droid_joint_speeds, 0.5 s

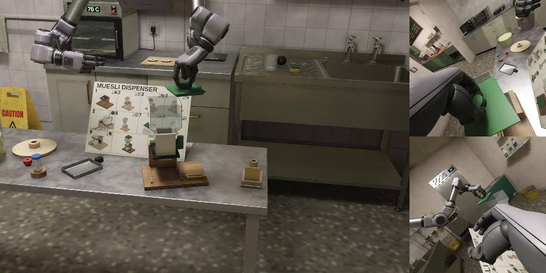R joints 1 32 107 112 -82 11, 368 -165 384, -58 79 -19, 81 59 -1, 35, tips 15 22 124, 23 72 125, 5 71 125, -11 40 66, -27 38 60. L joints 41 3 77 38 -98 -52, 626 188 361, 0 -4 -100, -45 89 -4, 18, tips 14 -30 124, 22 -64 125, 5 -63 125, -12 -43 56, -28 -40 51. Torso joints 657. Base. Camera 2030 210 756, -92 3 -39, 3 100 3

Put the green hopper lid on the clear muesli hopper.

[0.00, 0.00, 0.00, 0.00, 0.00, 0.00, 0.64, 0.000, 0.000, 0.000, 0.000, 0.000, 0.000, 0.000, 0.000, 0.000, 0.000, 0.000, 0.000, 0.000, 0.000, 0.000, 0.41, -0.24, -0.79, -0.16, 0.14, -0.45, 0.96, 0.003, 0.001, -0.001, 0.000, 0.000, 0.000, 0.000, 0.000, 0.000, 0.000, 0.000, 0.000, 0.000, 0.000, 0.000, 0.000, 0.000, 0.000, 0.000]
